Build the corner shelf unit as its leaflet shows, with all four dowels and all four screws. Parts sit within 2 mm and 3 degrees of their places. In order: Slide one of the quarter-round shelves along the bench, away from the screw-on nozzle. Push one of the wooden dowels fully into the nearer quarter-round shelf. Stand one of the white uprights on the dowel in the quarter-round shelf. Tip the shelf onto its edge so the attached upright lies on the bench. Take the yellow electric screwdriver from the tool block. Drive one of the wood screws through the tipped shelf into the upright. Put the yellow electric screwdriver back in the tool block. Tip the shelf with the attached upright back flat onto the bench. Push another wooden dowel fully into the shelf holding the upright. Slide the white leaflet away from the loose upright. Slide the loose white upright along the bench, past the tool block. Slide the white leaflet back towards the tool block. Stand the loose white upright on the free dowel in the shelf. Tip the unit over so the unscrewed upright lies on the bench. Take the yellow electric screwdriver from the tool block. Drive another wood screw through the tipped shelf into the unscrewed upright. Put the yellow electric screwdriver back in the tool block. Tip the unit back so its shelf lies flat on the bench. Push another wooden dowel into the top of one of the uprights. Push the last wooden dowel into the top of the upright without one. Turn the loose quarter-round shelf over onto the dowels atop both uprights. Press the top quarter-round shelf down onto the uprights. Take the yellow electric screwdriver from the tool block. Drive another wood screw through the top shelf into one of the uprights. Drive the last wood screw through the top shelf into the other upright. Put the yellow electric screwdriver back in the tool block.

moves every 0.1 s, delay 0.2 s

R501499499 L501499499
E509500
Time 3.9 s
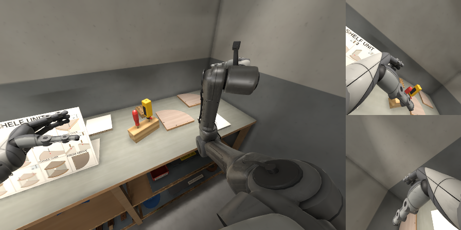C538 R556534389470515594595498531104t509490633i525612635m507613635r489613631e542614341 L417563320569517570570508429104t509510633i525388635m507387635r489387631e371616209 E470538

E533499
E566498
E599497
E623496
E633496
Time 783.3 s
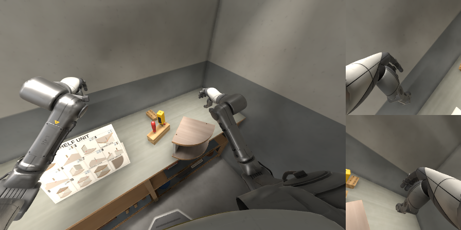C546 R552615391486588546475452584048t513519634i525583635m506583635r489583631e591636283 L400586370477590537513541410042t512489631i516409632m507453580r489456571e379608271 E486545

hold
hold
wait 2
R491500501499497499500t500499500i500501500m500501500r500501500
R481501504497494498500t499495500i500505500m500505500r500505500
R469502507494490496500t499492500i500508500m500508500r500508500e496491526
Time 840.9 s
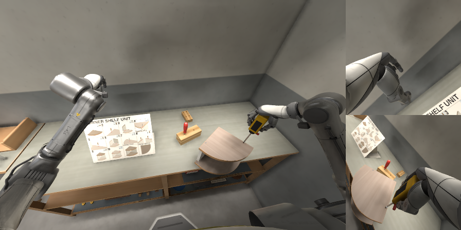C545 R601612346498600503437496578035t514523634i525574635m507575635r488571631e636609255 L411586378480590539506541409042t512489631i516409632m507453580r489456571e383609282 E491545

R501509499t506550478
R500509499t506550478
R500509499t506550478
R501509499t506550478
R501509498t506550478
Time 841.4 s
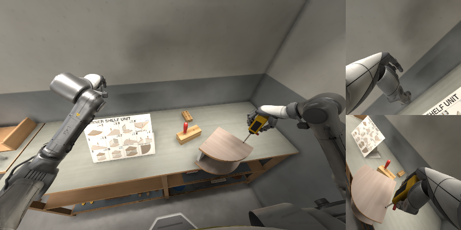C545 R601613346498600503437496578035t514523634i525574635m507575635r488571631e636609255 L411586378480590539506541409042t512489631i516409632m507453580r489456571e383609282 E491545

R501510498t506550478
Rt506550478
Rt506550478
Rt506550478
R501509499t506550478
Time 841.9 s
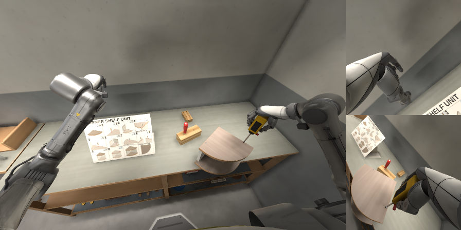C545 R601613346498600503437496577035t514523634i525574635m508575635r488571631e636610254 L411586378480590539506541409042t512489631i516409632m507453580r489456571e383609282 E491545

R501510499t506550478
Rt506550478
Rt506550478
R501510499t506550478
Rt506550478
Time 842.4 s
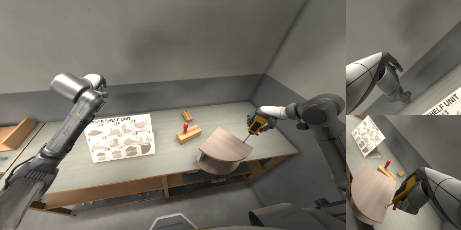C545 R601613346498600503437496577035t514523634i525574635m508575635r488571631e636610254 L411586378480590539506541409042t512489631i516409632m507453580r489456571e383609282 E491545

Rt506550478
R501510499t506550478
Rt506550478
Rt506550478
R501510499t506550478
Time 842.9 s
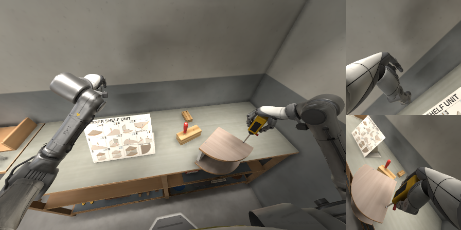C545 R601614346498600503437496577035t514523634i525574635m508575635r488571631e636610254 L411586378480590539506541409042t512489631i516409632m507453580r489456571e383609282 E491545

Rt506550478
R501510498t506550478
Rt506550478
R501510499t506550478
R501510499t506550478
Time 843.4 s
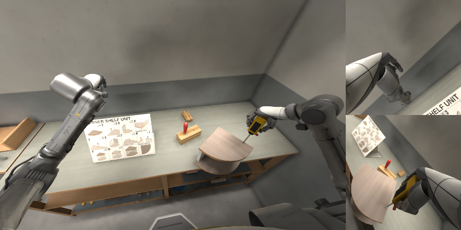C545 R601614346498600503437496577035t514523634i525574635m508575635r488571631e636610254 L411586378480590539506541409042t512489631i516409632m507453580r489456571e383609282 E491545

R501510499t506550478
Rt506550478
R501510499t506550478
Rt506550478
R501511499t506550478
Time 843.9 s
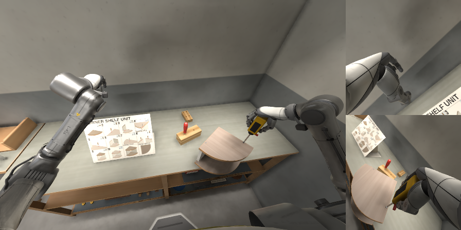C545 R601614346498600503437496577035t514523634i525574635m508575635r488571631e635610254 L411586378480590539506541409042t512489631i516409632m507453580r489456571e383609282 E491545

Rt506550478
Rt506550478
Rt506550478
Rt506550478
Rt506550478
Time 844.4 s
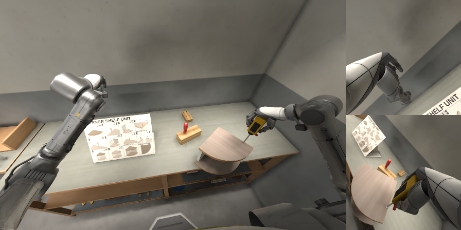C545 R601615346498600503437496577035t514523634i525574635m508575635r488571631e635610254 L411586378480590539506541409042t512489631i516409632m507453580r489456571e383609282 E491545

Rt506550478
Rt506550478
R501510498t506550478
Rt506550478
R501510499t506550478
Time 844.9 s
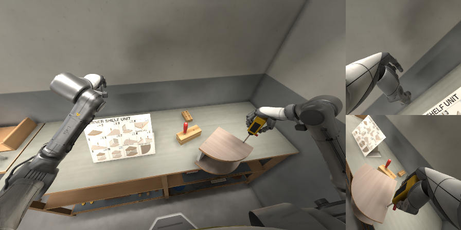C545 R601615346498600503436496577035t514523634i525574635m508575635r488571631e635610254 L411586378480590539506541409042t512489631i516409632m507453580r489456571e383609282 E491545

Rt506550478
Rt506550478
R502510499t506550478
Rt506550478
R501510499t506550478
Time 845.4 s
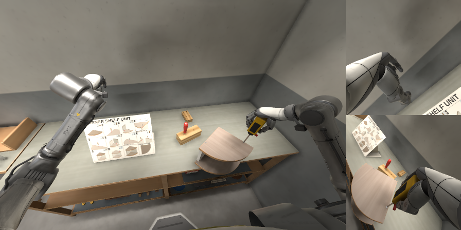C545 R601615346498600503436496577035t514523634i525574635m508575635r488571631e635610254 L411586378480590539506541409042t512489631i516409632m507453580r489456571e383609282 E491545

R501510499t506550478
Rt506550478
Rt506550478
Rt506550478
Rt506550478
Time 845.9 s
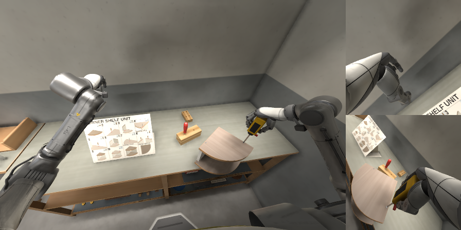C545 R601615346498600503436496577035t514523634i525574635m508575635r488571631e635610254 L411586378480590539506541409042t512489631i516409632m507453580r489456571e383609282 E491545

Rt506550478
Rt506550478
Rt506550478
Rt506550478
Rt506550478
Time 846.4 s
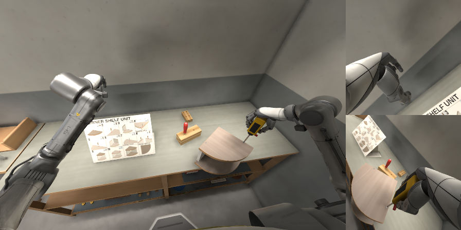C545 R601616346498600503436496577035t514523634i525574635m508575635r488571631e635611254 L411586378480590539506541409042t512489631i516409632m507453580r489456571e383609282 E491545

Rt506550478
Rt506550478
Rt506550478
Rt506550478
Rt506550478
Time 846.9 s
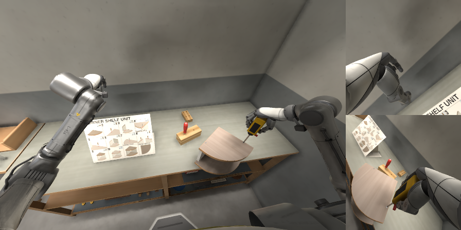C545 R601616346498600503436496577035t514523634i525574635m508575635r488571631e635611254 L411586378480590539506541409042t512489631i516409632m507453580r489456571e383609282 E491545

Rt506550478
Rt506550478
R501510499t506550478
Rt506550478
Rt506550478
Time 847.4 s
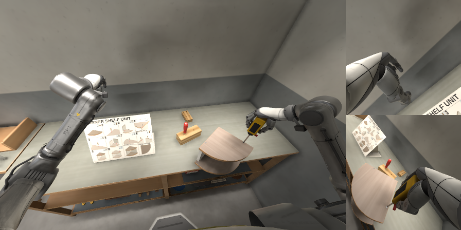C545 R601616346498600503436496577035t514523634i525574635m508575635r488571631e635611254 L411586378480590539506541409042t512489631i516409632m507453580r489456571e383609282 E491545

Rt506550478
R502510499t506550478
Rt506550478
Rt506550478
R501510499t506550478
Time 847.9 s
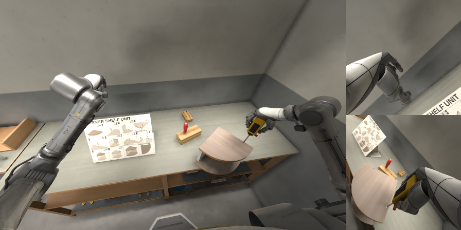C545 R601616346498600503436496577035t514523634i525574635m508575635r488571631e635611254 L411586378480590539506541409042t512489631i516409632m507453580r489456571e383609282 E491545

Rt506550478
Rt506550478
Rt506550478
Rt506550478
Rt506550478
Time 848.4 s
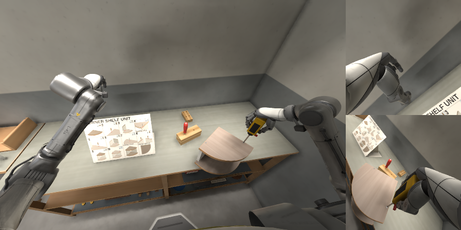C545 R601616346498600503436496577035t514523634i525574635m508575635r488571631e635611254 L411586378480590539506541409042t512489631i516409632m507453580r489456571e383609282 E491545

Rt506550478
R502510499t506550478
Rt506550478
Rt506550478
Rt506550478
R501511499t506550478
Rt506550478
Rt506550478
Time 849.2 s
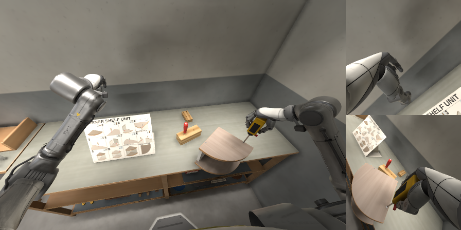C545 R601616346498600503436496577035t514523634i525574635m508575635r488571631e635611254 L411586378480590539506541409042t512489631i516409632m507453580r489456571e383609282 E491545

Rt506550478
Rt506550478
Rt506550478
Rt506550478
Rt506550478
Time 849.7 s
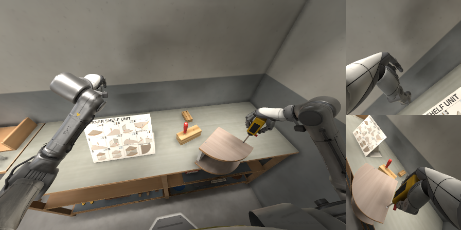C545 R601616346498600503436496577035t514523634i525574635m508575635r488570631e635611254 L411586378480590539506541409042t512489631i516409632m507453580r489456571e383609282 E491545

Rt506550478
R502505499t506550478
R502497499t506550478
R502483500t506550478
R501466499t506550478
R499460498t506550478r501493498
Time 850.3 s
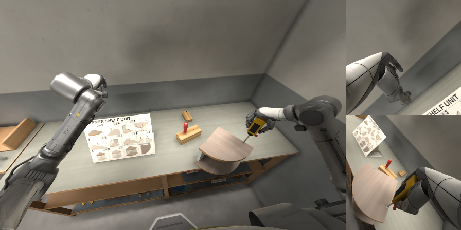C545 R601615346498600502437496577035t514523634i525574635m508575635r488570631e635610253 L411586378480590539506541409042t512489631i516409632m507453580r489456571e383608282 E491545

R498467497t506550478
R498478498t506550478
Rt506550478
R500497499t506550478
Rt506550478
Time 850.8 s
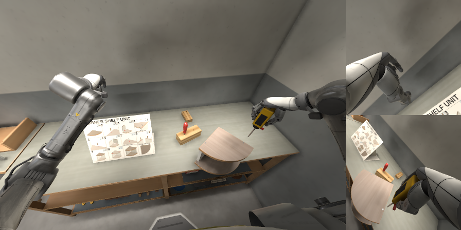C545 R601601346497600503437496578035t514523634i525574635m508575635r488570631e640602258 L411586377480590539506541409042t512489631i516409632m507453580r489456571e383608281 E491545

Rt506550478
Rt506550478
Rt506550478
Rt506550478
Rt506550478
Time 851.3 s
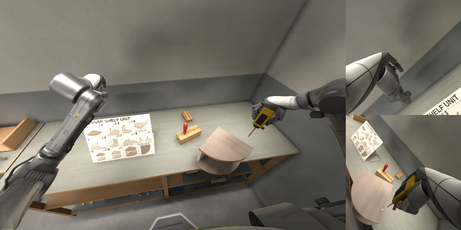C545 R601600346497600503438496578035t514523634i525574635m508575635r488570631e640602258 L411586377480590539506541409042t512489631i516409632m507453580r489456571e383608281 E491545

Rt506550478
Rt506550478
Rt506550478
R497498499t506550478
R492498503t506550478
R485498509500501500500t506550478e496502516
R476499518500502500500t506550478
R467499524501503500500t506550478
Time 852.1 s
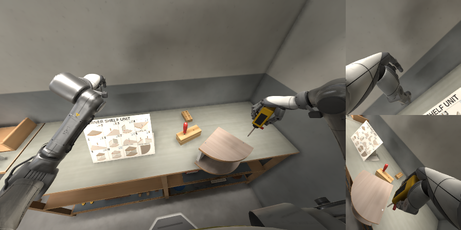C545 R600600346497600503438496578035t514523634i525574635m508575635r488570631e639602259 L411586377480590539506541409042t512489631i516409632m507453580r489456571e382608281 E491545

R462499528501503500500t506550478
R460499529501503500500t505550478
R459499529501503500500t505550478e482502542
R458499529501503500500t505550478e477504543
R459499530501503500500t505550478
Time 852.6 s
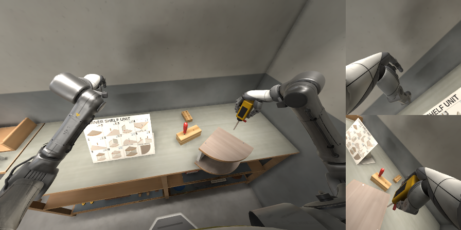C545 R584601359497600502441497581035t514523634i525574635m508575635r488570631e635601275 L411586377480590539506541409042t512489631i516409632m507453580r489456571e383608281 E491545

R459499530501504500500t505550478
R459498530501504500500t505550478
R458499530501503501500t505550478
R459503529502503501500t505550478
R461509528502503500500t505550478
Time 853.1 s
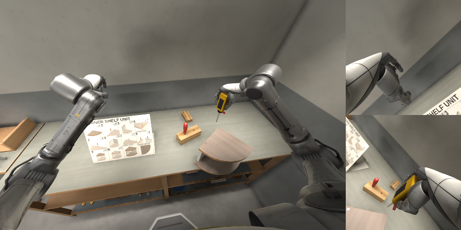C545 R562602376498600502447497585035t514523634i525574635m508575635r488570631e622602297 L411587377480590539506541409042t512489631i516409632m507453580r489456571e383609280 E491545

R466519524501502500500t505550478
R471529521t505550478
R478536515501501501500t505550478
R484537511t505550478
R489531507t505550478
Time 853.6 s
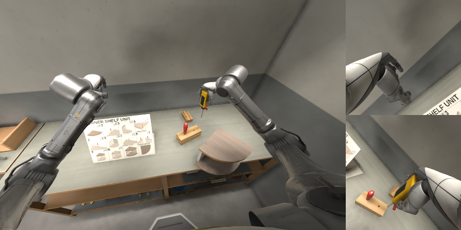C545 R544611391498600503450497587035t514523634i525574635m508575635r488570631e607605310 L411587377480590539506541409042t512489631i516409632m507453580r489456571e383609280 E491545

R493520504t505550478
R497509501t505550478
R499502499t505550478
Rt505550478
Rt505550478
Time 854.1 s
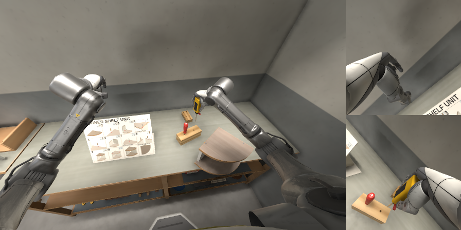C545 R538625395497600503451496587035t514523634i525574635m508575635r488569631e602611308 L411587377480590539506541409042t512489631i516409632m507453580r489456571e383609280 E491545

Rt505550478
Rt505550478
R501498499t505550478
Rt505550478
Rt505550478
Rt504550478
Rt504550478
